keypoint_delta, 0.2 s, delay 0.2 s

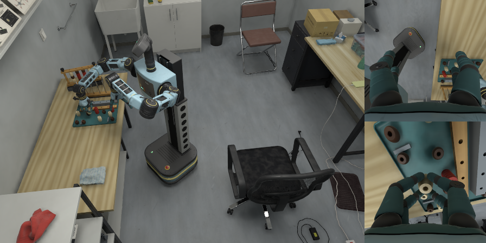R -822 1382 1427, -1 100 0, 26 0 96, 4, tips 19 -9 130, 19 11 130, -19 9 130, -19 -8 130. L -464 1136 1202, 0 100 0, -100 0 -8, 112, tips 19 66 131, 19 -66 131, -19 -66 131, -19 66 131. Base. Camera 2262, -4 74 68, 100 5 0

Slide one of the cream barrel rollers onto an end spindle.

R519456598504500504501500496t499506497i500489495m500492496r500510495 L500500501500500499500500499 B500500500
